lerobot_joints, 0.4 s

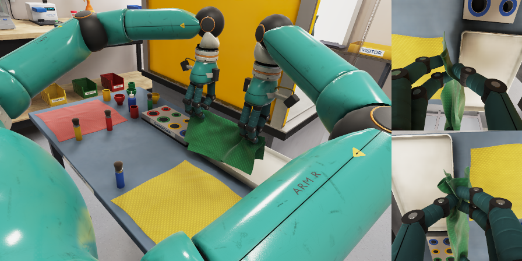R joints 128 45 -69 75 100 -104 -120, 571 -64 164, 0 0 -100, -100 0 0, 0, tips 0 -7 145, 12 7 146, -12 7 146. L joints 133 54 -81 80 -72 96 56, 572 109 161, -1 -1 -100, 100 1 -1, 1, tips 0 2 145, 12 -23 145, -12 -9 148. Torso joints 344. Base. Camera 84 -307 470, 65 57 -50, 69 -72 7
{"right_j1.pos": 128.1, "right_j2.pos": 45.4, "right_j3.pos": -69.4, "right_j4.pos": 75.2, "right_j5.pos": 100.3, "right_j6.pos": -103.6, "right_j7.pos": -119.7, "right_grip.pos": 0, "right_thumb_x.pos": 0.0, "right_thumb_y.pos": -6.7, "right_thumb_z.pos": 144.7, "right_index_x.pos": 11.5, "right_index_y.pos": 6.6, "right_index_z.pos": 146.0, "right_middle_x.pos": -11.5, "right_middle_y.pos": 6.6, "right_middle_z.pos": 146.4, "left_j1.pos": 133.1, "left_j2.pos": 53.8, "left_j3.pos": -81.3, "left_j4.pos": 79.5, "left_j5.pos": -72.0, "left_j6.pos": 96.5, "left_j7.pos": 56.2, "left_grip.pos": 1, "left_thumb_x.pos": 0.0, "left_thumb_y.pos": 2.0, "left_thumb_z.pos": 145.0, "left_index_x.pos": 11.5, "left_index_y.pos": -23.5, "left_index_z.pos": 144.9, "left_middle_x.pos": -11.5, "left_middle_y.pos": -8.7, "left_middle_z.pos": 147.6, "t1.pos": 343.7, "forward.pos": 0.0, "left.pos": 0.0, "turn_left.pos": 0.0}

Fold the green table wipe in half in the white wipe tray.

{"right_j1.pos": 128.0, "right_j2.pos": 45.4, "right_j3.pos": -69.6, "right_j4.pos": 72.7, "right_j5.pos": 97.1, "right_j6.pos": -102.0, "right_j7.pos": -122.9, "right_grip.pos": 0, "right_thumb_x.pos": 0.0, "right_thumb_y.pos": -0.7, "right_thumb_z.pos": 141.9, "right_index_x.pos": 11.5, "right_index_y.pos": 1.7, "right_index_z.pos": 143.9, "right_middle_x.pos": -11.5, "right_middle_y.pos": 2.1, "right_middle_z.pos": 144.7, "left_j1.pos": 133.3, "left_j2.pos": 51.5, "left_j3.pos": -81.7, "left_j4.pos": 75.7, "left_j5.pos": -74.9, "left_j6.pos": 95.0, "left_j7.pos": 54.3, "left_grip.pos": 0, "left_thumb_x.pos": 0.0, "left_thumb_y.pos": -4.5, "left_thumb_z.pos": 141.3, "left_index_x.pos": 11.5, "left_index_y.pos": -23.1, "left_index_z.pos": 144.8, "left_middle_x.pos": -11.5, "left_middle_y.pos": -0.3, "left_middle_z.pos": 144.0, "t1.pos": 343.7, "forward.pos": 0.0, "left.pos": -0.2, "turn_left.pos": 0.0}
